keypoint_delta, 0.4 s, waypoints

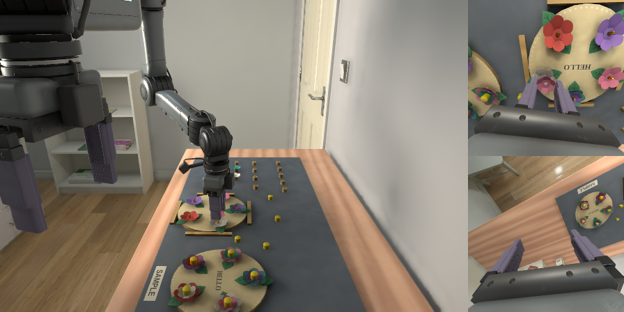R -175 157 297, 0 100 0, 30 0 96, 94. L -51 467 764, 0 100 0, 24 0 97, 35. Base. Camera 530, 0 37 93, 100 1 0

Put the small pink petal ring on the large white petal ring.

R500500500500501501500500501 L500502495498499496500499504 B500500500
